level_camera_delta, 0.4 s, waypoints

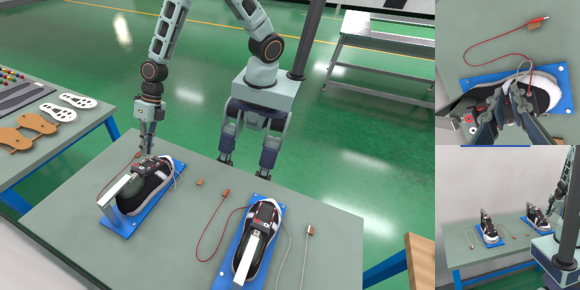R -255 573 546, -20 90 -39, 40 44 80, 12. Base. Camera 698, 1 71 71, 100 -2 0

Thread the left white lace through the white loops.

R498517494500499500500 B500500500
